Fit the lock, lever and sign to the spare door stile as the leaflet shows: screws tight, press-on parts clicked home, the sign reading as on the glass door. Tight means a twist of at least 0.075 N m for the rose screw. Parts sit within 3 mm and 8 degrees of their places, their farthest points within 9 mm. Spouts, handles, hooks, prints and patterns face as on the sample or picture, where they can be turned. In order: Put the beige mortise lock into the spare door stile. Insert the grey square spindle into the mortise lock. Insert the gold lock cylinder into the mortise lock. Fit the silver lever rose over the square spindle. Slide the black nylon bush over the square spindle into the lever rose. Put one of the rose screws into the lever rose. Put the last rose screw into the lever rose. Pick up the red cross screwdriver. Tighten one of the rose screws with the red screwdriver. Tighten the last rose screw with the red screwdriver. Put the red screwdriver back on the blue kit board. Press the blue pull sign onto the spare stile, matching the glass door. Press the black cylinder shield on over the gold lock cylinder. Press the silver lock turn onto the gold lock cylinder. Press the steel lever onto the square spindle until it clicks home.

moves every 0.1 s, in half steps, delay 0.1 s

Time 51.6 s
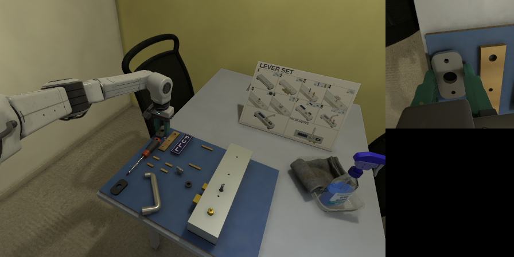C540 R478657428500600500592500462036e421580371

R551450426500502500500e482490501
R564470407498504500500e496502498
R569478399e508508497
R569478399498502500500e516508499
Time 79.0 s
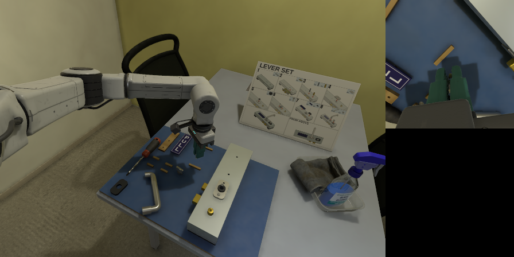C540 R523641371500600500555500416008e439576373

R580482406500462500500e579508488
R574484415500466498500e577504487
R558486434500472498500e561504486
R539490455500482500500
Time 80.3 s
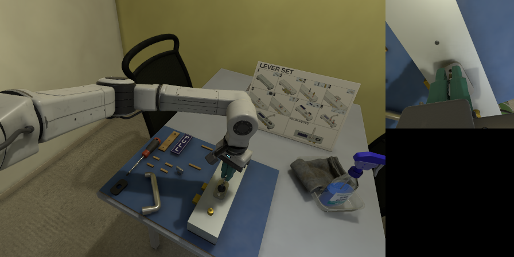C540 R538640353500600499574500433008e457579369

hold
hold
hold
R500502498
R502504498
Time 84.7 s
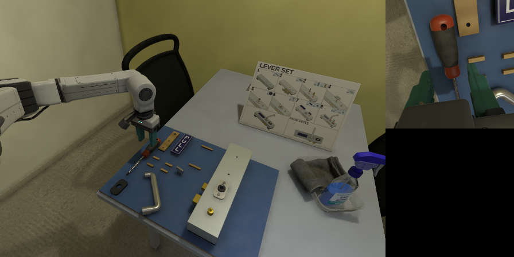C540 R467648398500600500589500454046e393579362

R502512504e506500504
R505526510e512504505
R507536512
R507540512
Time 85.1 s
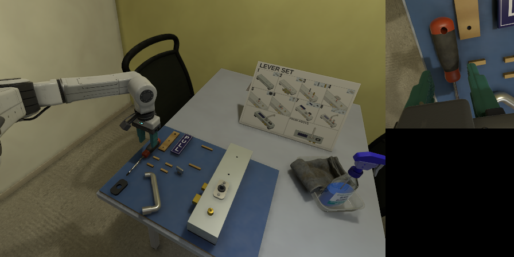C540 R468652399500600499589500454046e396580363

R507536510
R504530506
R502526504
R500522502
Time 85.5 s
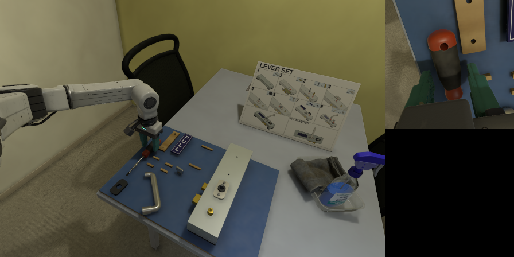C540 R469660401500600499589500454046e398584362

R500514500
hold
hold
R500498498502500500460
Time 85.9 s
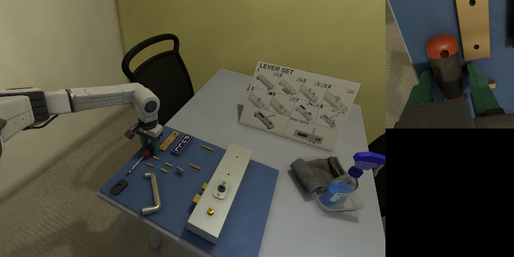C540 R469662401500600499589500454046e399585362

R500498498502500500460
R500500500500500500460
hold
R500498500500500500460
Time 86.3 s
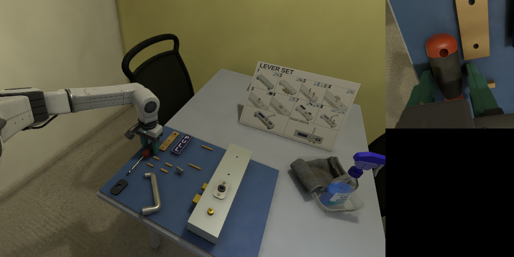C540 R469662401500600500589500454035e399585362

hold
hold
R494496502
R486494507
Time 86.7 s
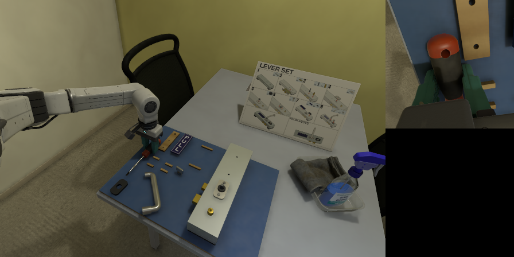C540 R469662401500600500589500454034e398585362

R485498509
R486502507500500500510
R492502503500500500509
hold
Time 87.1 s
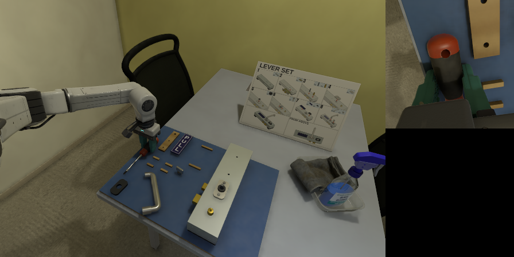C540 R466662403500600500589500454034e397585361

hold
hold
R505498508
R509498513
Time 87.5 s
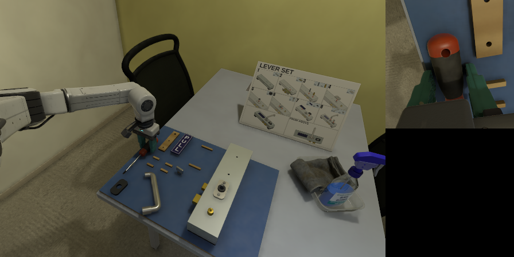C540 R466662403500600500589500454043e397585361

R509498517
R509498515
R505498510
hold
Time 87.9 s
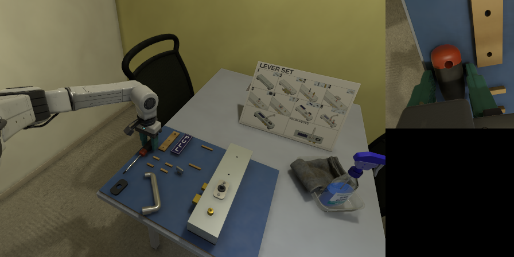C540 R468662406500600500589500454043e400584363

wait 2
R500500500500500500460
R500500500500500500460
R502500500500500500460
hold
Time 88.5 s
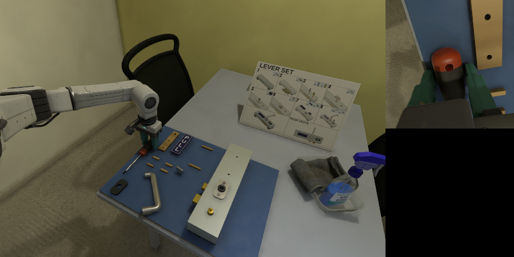C540 R468662407500600500589500454034e400584363

R500500500500500500466
hold
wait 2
R502488498500498500500e496488504
R504470496502494500500
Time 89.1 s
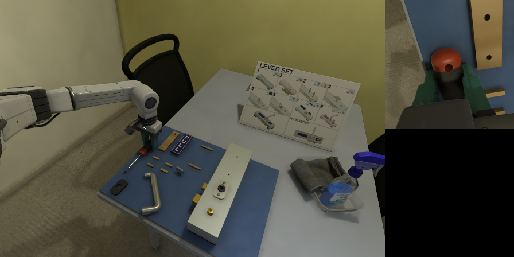C540 R468662407500600500589500454034e400584363

R517452487510476497500e486494497
R536440473520450495500e485508489
R550436462528430494500e500510494
R555440460532422498500e523508506
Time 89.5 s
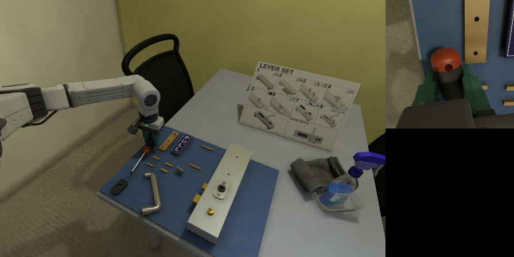C540 R475650402501599514599501486034e398584362

R557444460534420502500e551508518
R559442458535416508500e588506530
R561438456535412512500e623502536
R559444456531416516500e641478542
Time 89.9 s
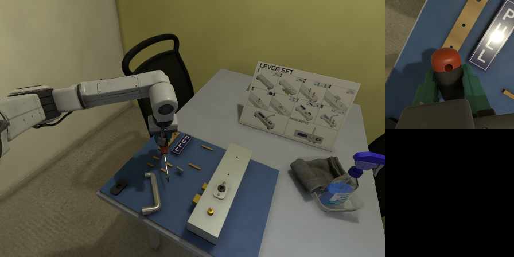C540 R485639394485593533593501538034e415585367

R553452460523426518500e646422552
R548454465519432521500e644380550
R540458471515442519500e626384531
R531466478511454515500e597414511
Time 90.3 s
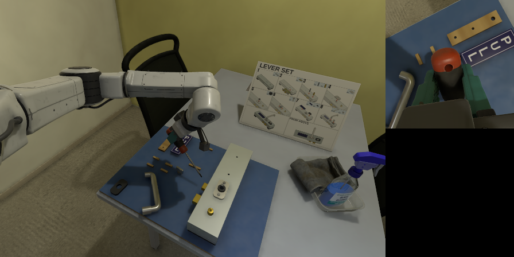C540 R496629386454582534560501580034e445565376

R517480487507472508500e558456500
Re520486499
hold
hold
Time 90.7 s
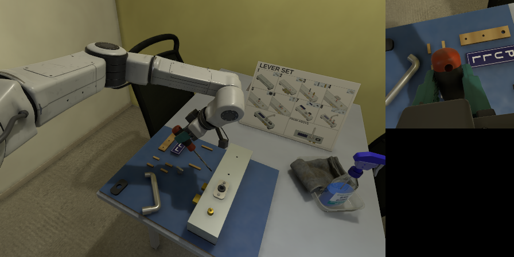C540 R499625383445578528546500589034e452560376

hold
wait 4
R512498495498500498507e514488499
R525492490498500494500e522472500
R537476483493500484500e514456503
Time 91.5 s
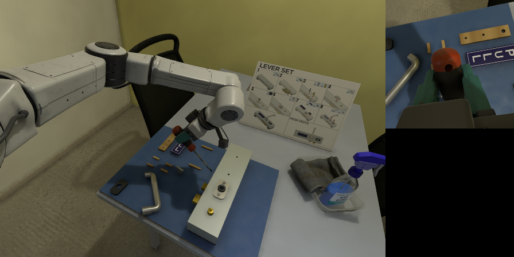C540 R501625383445579528546500589034e454557376

R545462479486500471500e493442509
R566452467477500455507e477448510
R564454465477500455500e468474508
R570458463477500455500
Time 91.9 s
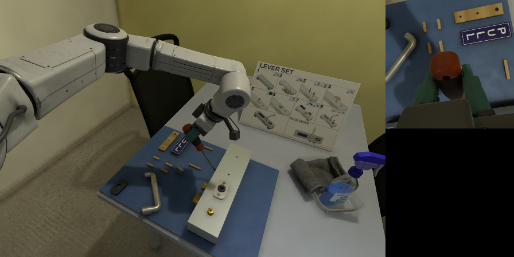C540 R512618378464591519546500589033e452548378

R571466461477500457507
R570474463479500459500
R564484465484500465500
R548492475490500479500
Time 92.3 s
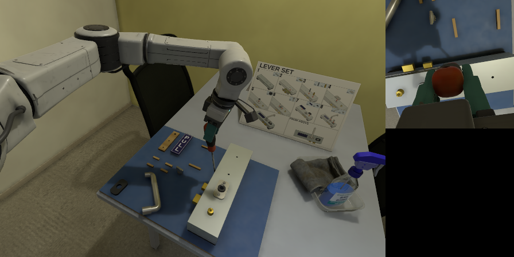C540 R526611370493600503546500589033e449553378

R533494482495500490500e514502497
R517496491
hold
R502500500498500496500
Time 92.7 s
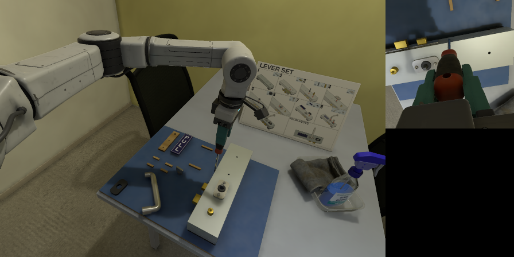C540 R532611367499600500546500589033e451553377

hold
R500498498
hold
hold
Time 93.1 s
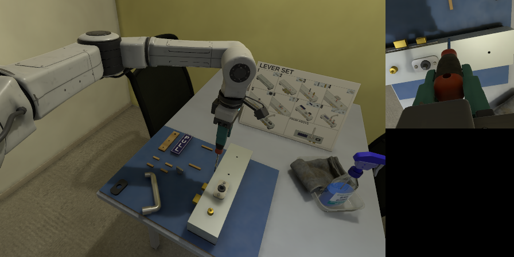C540 R532611366500600500546500589032e450553377

hold
R502498498498500500490
hold
R498492500
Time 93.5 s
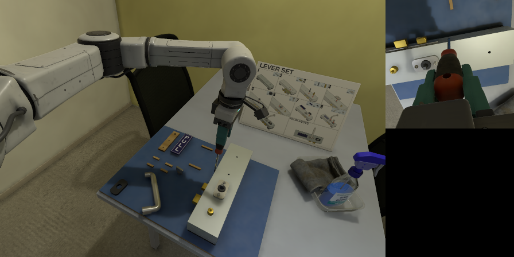C540 R532611366499600500546500589032e451553377

R494484502500500498500
R496470500
R497456492
R497452462500506500500
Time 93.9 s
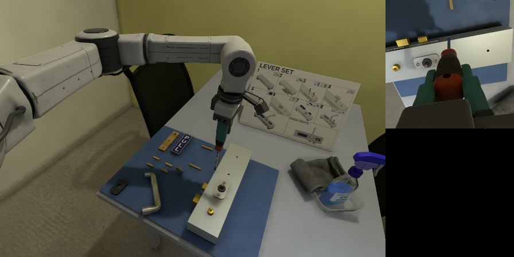C540 R532605366501600500546500589032e450551378

R495458428500510500500e512478499
R495478404500512502500e524486496
R493498400500512502500e524498496
R495512422500510500500e524506494
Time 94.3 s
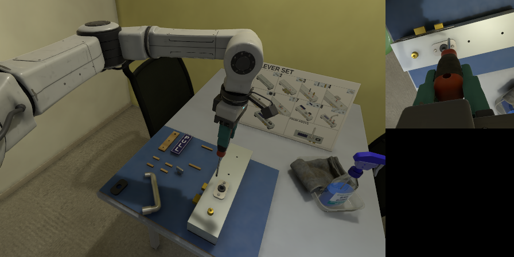C540 R531600348500600500553500585032e454548377

R497516452500506500500
R498516478
R499514492
R500510500
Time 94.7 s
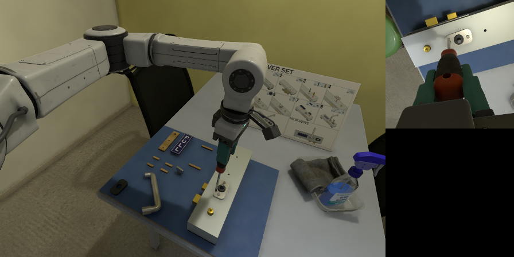C540 R530603341500600500555500583032e455550377

R500510502
R500506500
R500504500
hold
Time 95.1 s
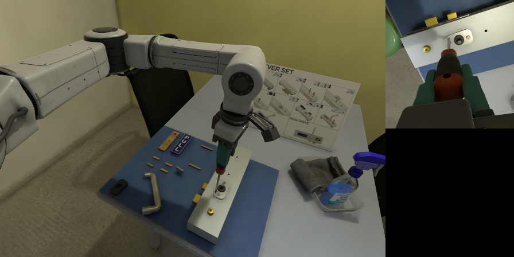C540 R530604341500600500555500583032e455551377

hold
R500494500
R502484498
R510484493
R515494491
R512506493
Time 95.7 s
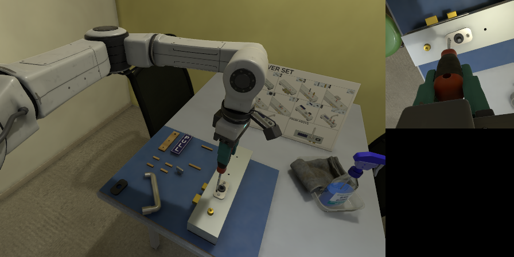C540 R531602341500600500555500583032e458550376

R504512496500508500500
R498508498500550500500e500496500
R496506498500594500500e494492502
R494506498500618500500
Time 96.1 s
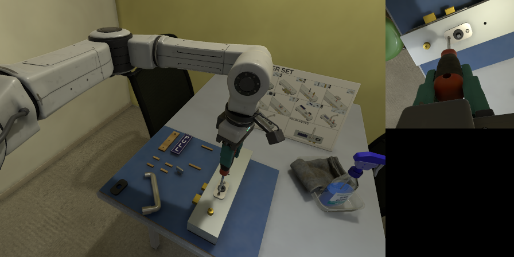C540 R532603340500600499580500560032e458549376

R494506498502622500500
R494506500502622500500e498498500
R496504502502622500500
R496504502502622500500e494490502
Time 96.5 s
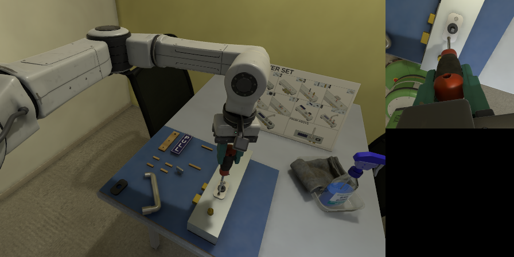C540 R531603339500600500599500485032e457549376

R496504504502622500500
R496504504502624500500e492496503
R496504506502624500500
R498504506502622500500e494494502
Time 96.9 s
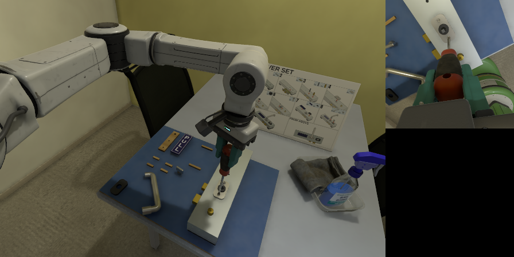C540 R530604340500600499540499408032e456548377

R498504506502622500500
R500506506502622500500e500496500
R500506506502622500500
R502506506502622500500e500496500
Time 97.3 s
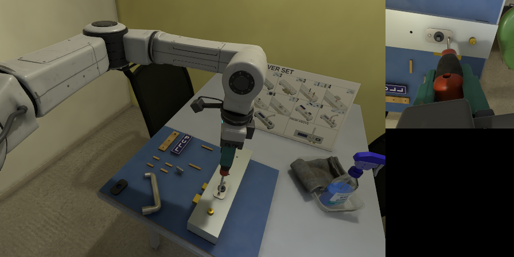C540 R530604341500600499454499411032e456547377

R502506504502622500500
R504506504502622500500e502496500
R504506502502622500500
R504506502500622500500e502498500
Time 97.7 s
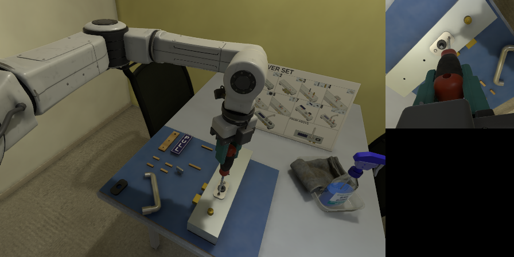C540 R531604342500600500402500481032e456546377

R504506502500622500500
R504506500500622500500e502500500
R504506498502624500500
R504506496502624500500e504496500
